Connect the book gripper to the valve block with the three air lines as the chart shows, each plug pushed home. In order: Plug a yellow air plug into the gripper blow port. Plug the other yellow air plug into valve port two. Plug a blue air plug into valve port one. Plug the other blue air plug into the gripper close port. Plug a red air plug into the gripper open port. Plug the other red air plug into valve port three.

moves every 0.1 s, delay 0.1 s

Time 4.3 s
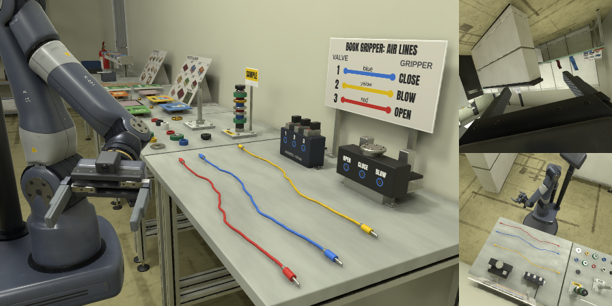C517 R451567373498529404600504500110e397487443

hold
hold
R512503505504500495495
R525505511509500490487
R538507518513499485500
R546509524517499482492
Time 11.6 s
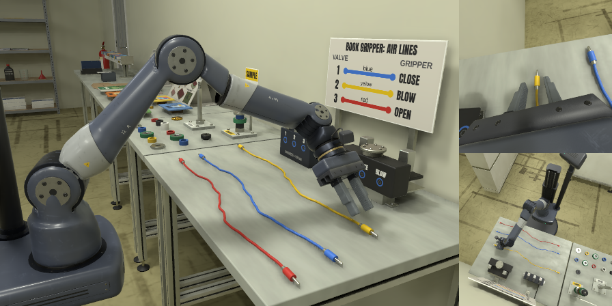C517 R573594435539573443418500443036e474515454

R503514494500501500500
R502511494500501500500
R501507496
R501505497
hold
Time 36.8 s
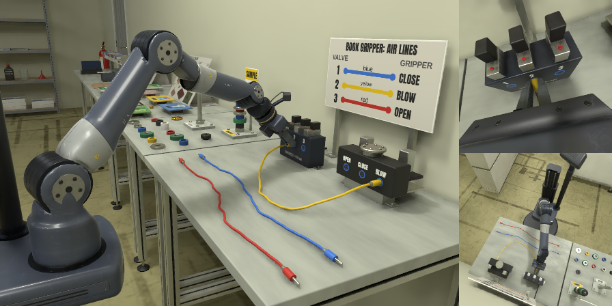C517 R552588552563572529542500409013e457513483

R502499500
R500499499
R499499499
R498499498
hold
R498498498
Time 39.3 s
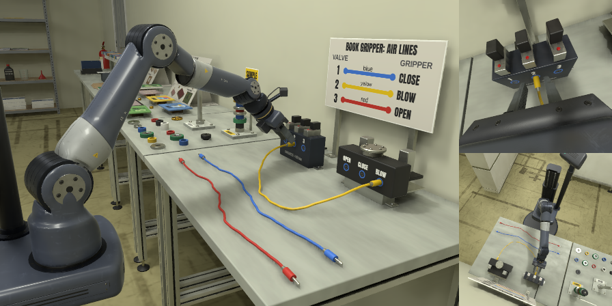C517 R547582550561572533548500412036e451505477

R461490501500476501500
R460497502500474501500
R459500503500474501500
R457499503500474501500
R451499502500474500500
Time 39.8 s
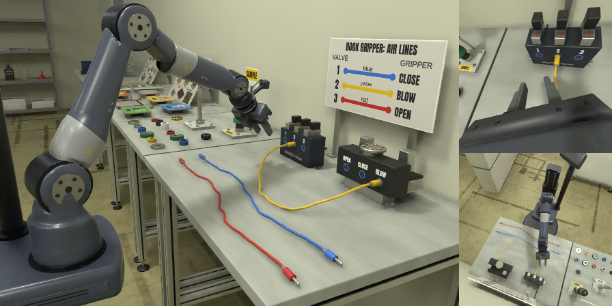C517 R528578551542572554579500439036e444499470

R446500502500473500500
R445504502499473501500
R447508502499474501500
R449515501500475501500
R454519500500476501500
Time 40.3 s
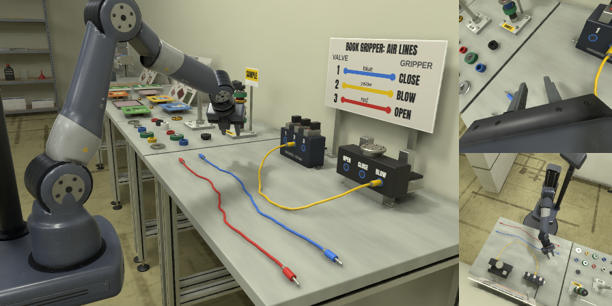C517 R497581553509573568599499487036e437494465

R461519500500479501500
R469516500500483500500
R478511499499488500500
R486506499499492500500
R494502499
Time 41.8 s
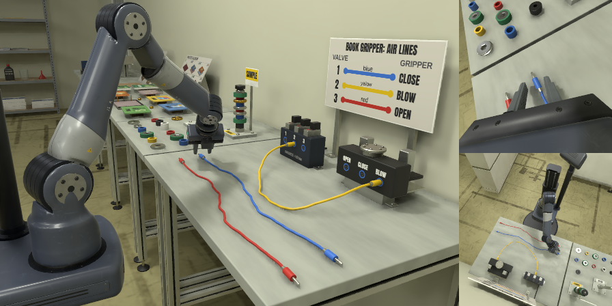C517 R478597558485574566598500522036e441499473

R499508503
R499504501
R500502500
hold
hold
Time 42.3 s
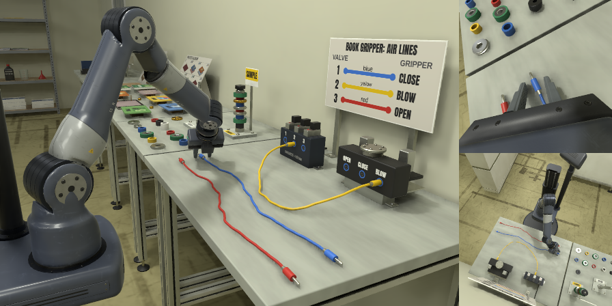C517 R478601559485573566597500522036e443501475

R499499499500500500494
R499500499
R500501499500500500487
R500501499
R500501499500500500478
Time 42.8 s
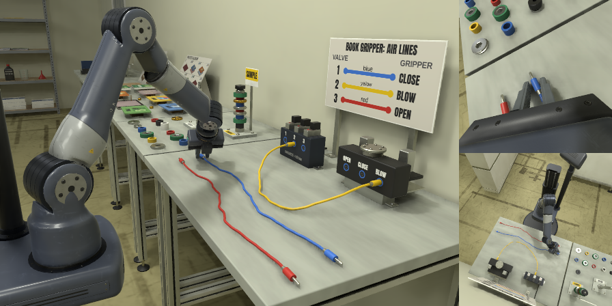C517 R478601559485573566597500522022e443501475

hold
hold
hold
R501498499
R505487499500504500500
R511474499500509500500
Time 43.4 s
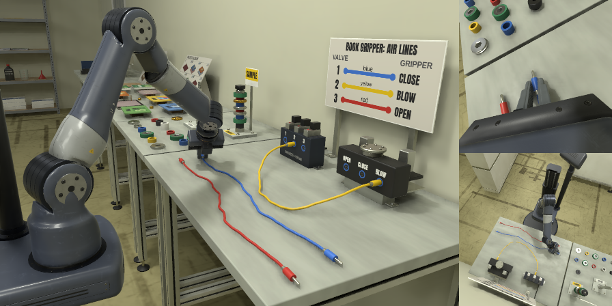C517 R478602559485574566597500522012e444501475

R520468500500516499500
R528468500500522499500
R531470500500525500500
R532474500500525500500
R531478499500525499500
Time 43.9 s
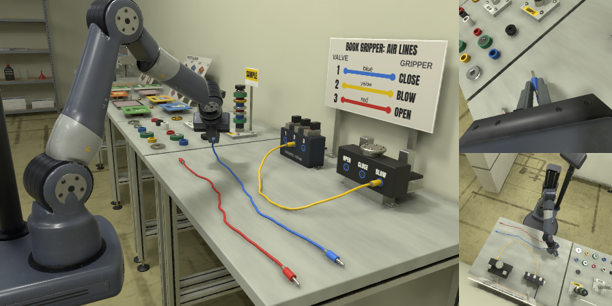C517 R492585559509574567599500486012e436495469

R533477499500526499500
R535482499500526500500
R539488498501526500500
R543495498501526500500
R545498498500526499500
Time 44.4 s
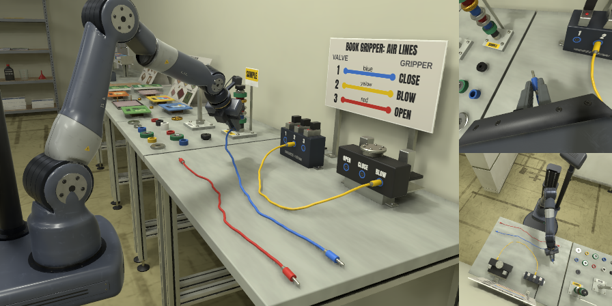C517 R509577559536574557584500446012e436495469

R544500497500525499500
R540499497500523500500
R535500496500520500500
R528500497500517500500
R519499497500512500500
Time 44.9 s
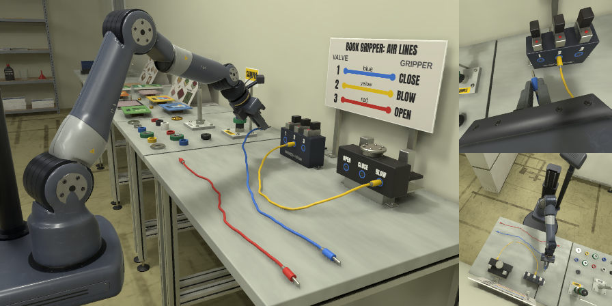C517 R533576558558573535551500414012e445504480

R512499498500508500500
R506499498
hold
hold
hold
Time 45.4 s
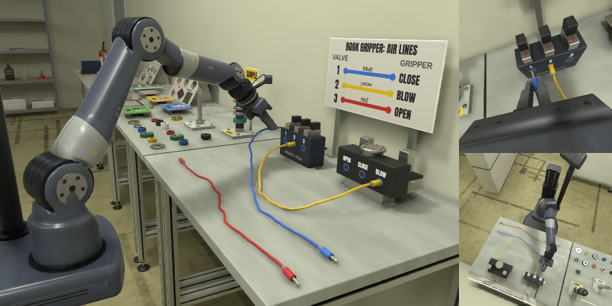C517 R538576557561574529542500409012e447506481

hold
hold
R499500499
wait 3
R501509501
R502518502
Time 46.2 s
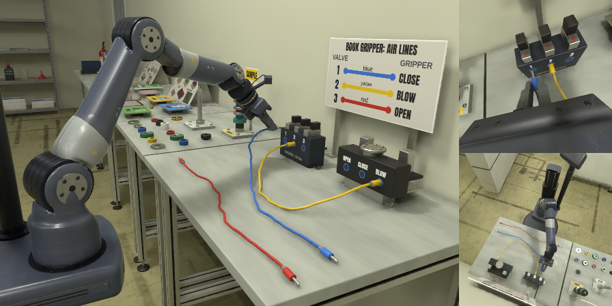C517 R538577558561574529542500409012e447506481

R503521503
R503519503
R503515503
R504511503
R505506503
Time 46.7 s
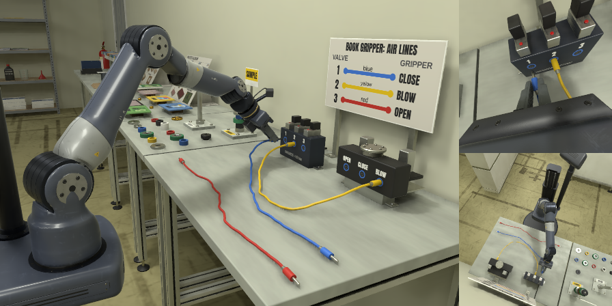C517 R540588560561574529542500409012e451511486

R506501502
R505499501
R504499500
R503499500
R503498501
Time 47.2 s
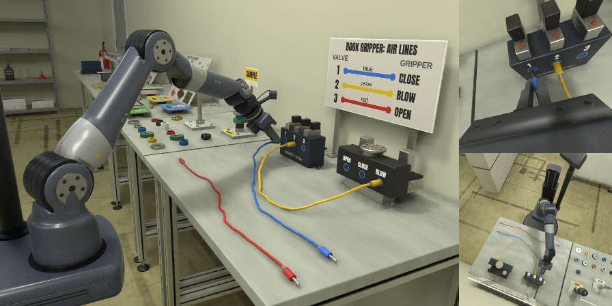C517 R543589561561574529542500409012e453513487

R503498501
R503499501
hold
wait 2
R501500500
R503500501
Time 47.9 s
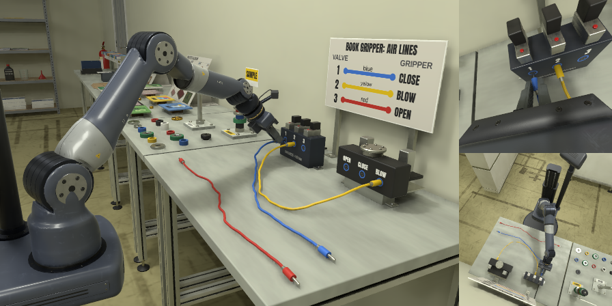C517 R544588562561574529542500409012e454514487

R505499501
R507499502
R507499502
R506499502
R507500502
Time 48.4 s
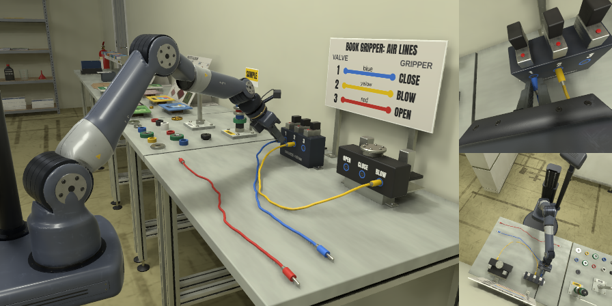C517 R545588562561574528542500409012e455515488

R508500503
R509500503
R507500502
R508499503
hold
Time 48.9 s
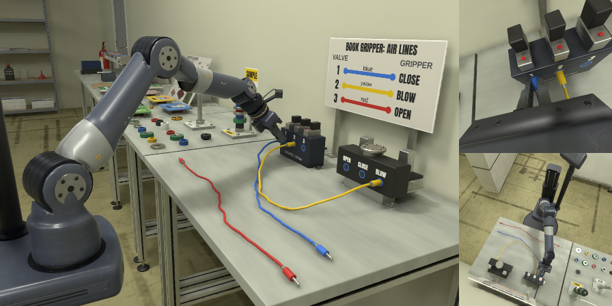C517 R547588563560575528542500409012e456516489

R501500499501500499500
hold
hold
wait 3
R501499498500500498500
R500499498
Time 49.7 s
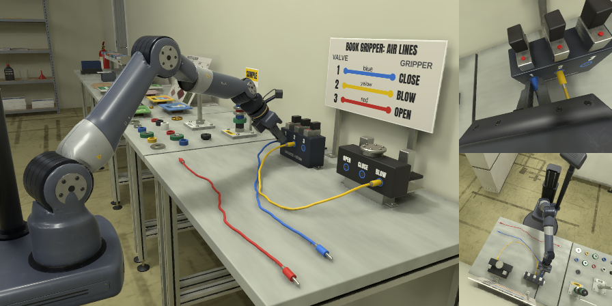C517 R547588563561574529542500409012e455516488

hold
hold
hold
R499499498500500500512
hold
hold
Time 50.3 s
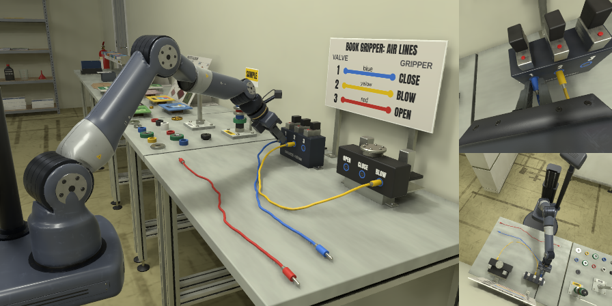C517 R547588563561573529543500410024e455515488

hold
R496493497500501500508
R491481493500502500500
R488475480500506500504
R491478460500513500500
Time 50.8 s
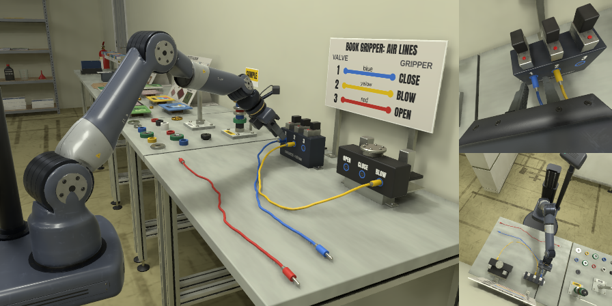C517 R543582559563573526539500408036e452511485

R495485444500519500500
R499493437500521500500
R501498437500520500500
R502500435500518500500
R502499436500517500500
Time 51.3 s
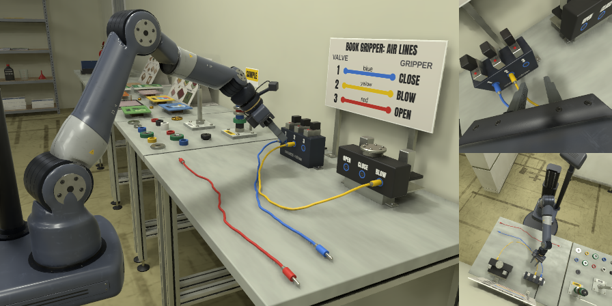C517 R543579527568573504505500400036e445501473

R501499434500517500500
R501500436499516501500
R501500435499517501500
R501500438500516500500
R500499436500516500500
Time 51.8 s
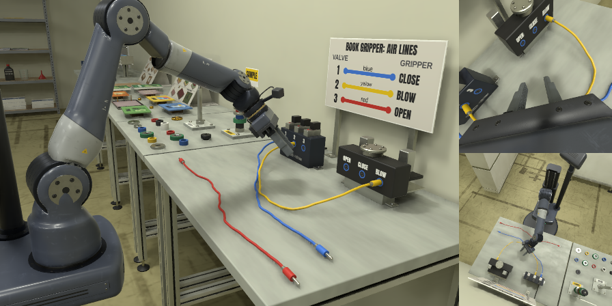C517 R543579492566574483474500403036e442495461

R500499436500516500500
R500499436499517500500
R500499438499516500500
R500500438500516500500
R500501437500517500500
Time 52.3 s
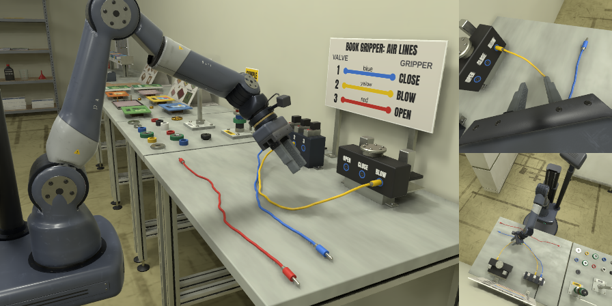C517 R543579461558574466449500414036e441493454

R500503439499516500500
R500508440499516500500
R499515444500516500500
R499519452500514500500
R499519462500511500500
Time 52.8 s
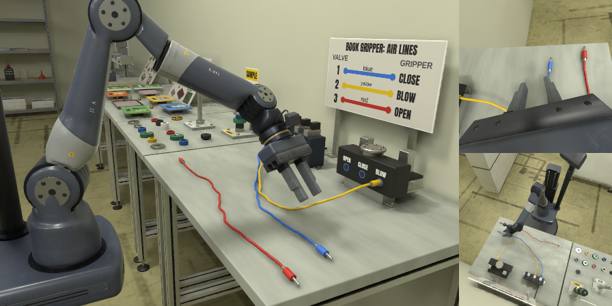C517 R543585427544574449425500434036e447495446

R499515471500509500500
R499510480500506500500
R500505489499503500500
R500502496
hold
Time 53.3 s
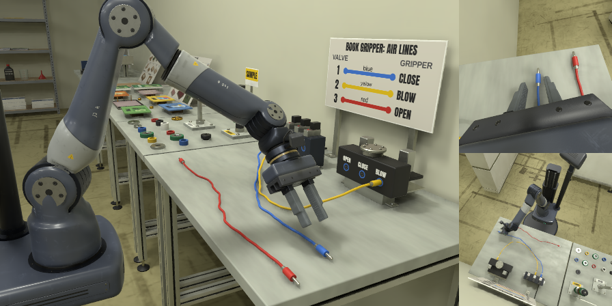C517 R543590417539574445418500442036e452497444

R499500500
hold
R501503497500501500500
R503510492
R504516489500501500500
R504517490
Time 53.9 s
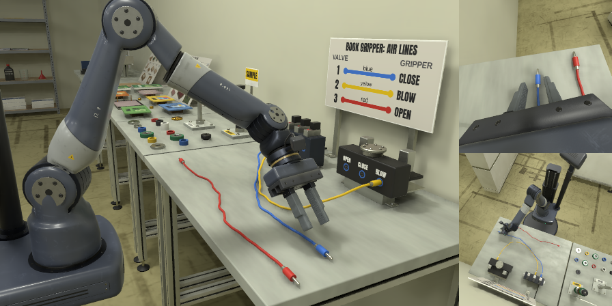C517 R544592416539574444418500443036e453498443

R504514492500501500500
R503512494
R502510496
R501507497
R501504498
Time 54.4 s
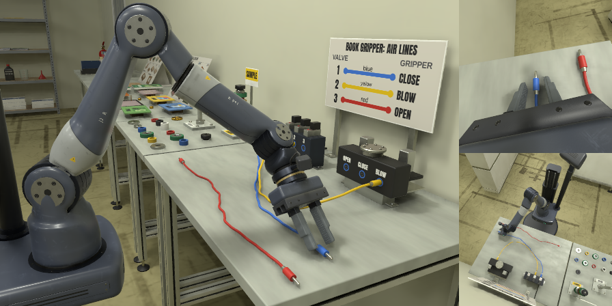C517 R546600412538574444417500444036e460502442

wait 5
R499499500
hold
hold
hold
R499501501500500500494
R499501502500500500486
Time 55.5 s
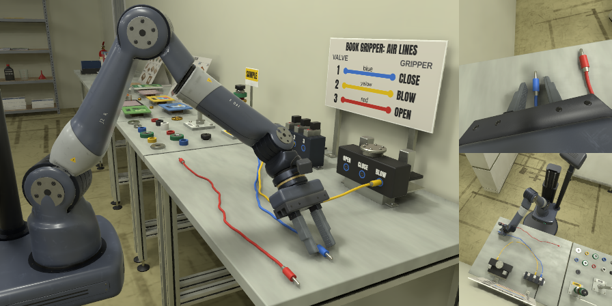C517 R546601411538574444417500444035e460502442

R499501501
R499501500500500500478
hold
hold
hold
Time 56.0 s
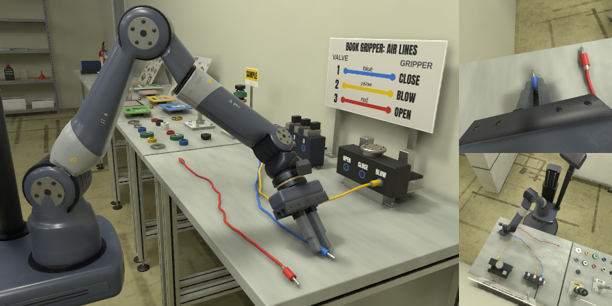C517 R546602412538574444417500444013e460502442

R500498501501499500500
R502488504501496500500
R505477508500492499500
R509472516500486499500
R513473523500481500500
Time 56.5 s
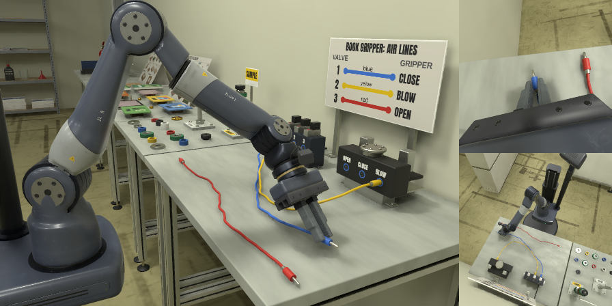C517 R548594416545574449425500434012e455499442

R516478526500478500500
R517483528500476500500
R516486528500477500500
R517485530500476499500
R517488531501476499500
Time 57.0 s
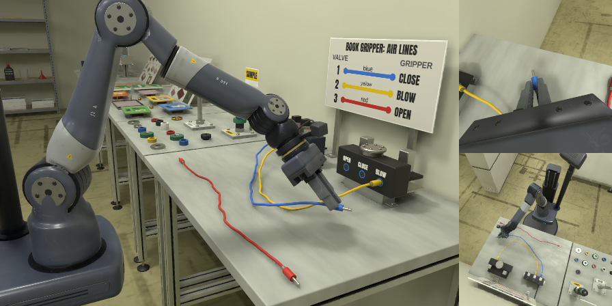C517 R557585429560574469455500411012e450496443

R518490534501476500500
R519492536500477500500
R519494537500476500500
R518495538500476500500
R518495538500476500500
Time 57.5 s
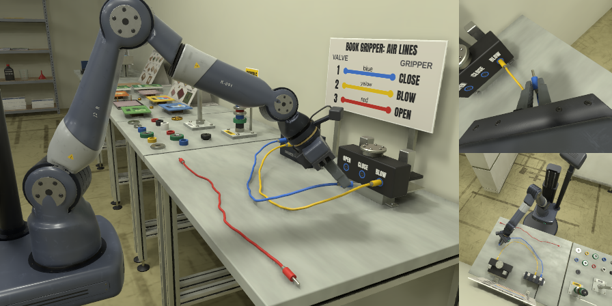C517 R568580451568574501502500400012e453498444

R517497536500478500500
R515498532501480500500
R512499528501482500500
R510500522500485500500
R507500515500490500500
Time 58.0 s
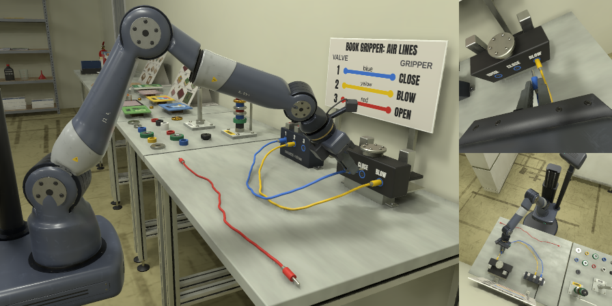C517 R576580467563574525537500407012e461503445

R504499510500493500500
R501499505
hold
hold
hold
R499506505
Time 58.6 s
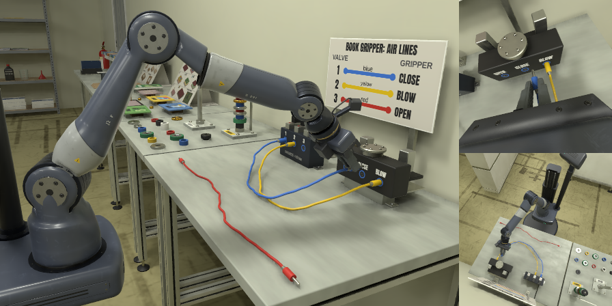C517 R577580470561574529542500409013e463504446

R499513510
R499516512
R499514511
R501511510
R503507508
